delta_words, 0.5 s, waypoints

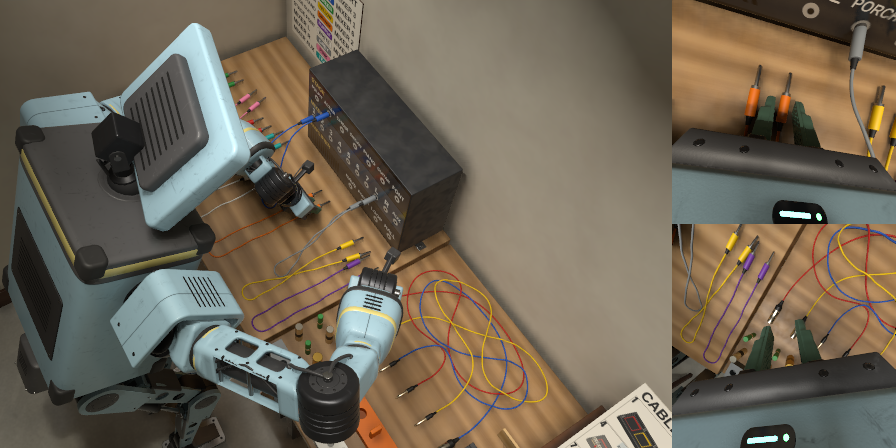R 150 1344 670, 7 93 37, 97 1 -22, 30. L 13 1493 1014, 47 83 31, 54 1 -84, 24. Base. Camera 1519, 4 84 54, 100 -5 0

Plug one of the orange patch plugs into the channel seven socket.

R right 0 tipaway 0 L down 13 near 1 tipaway 0 B500500500
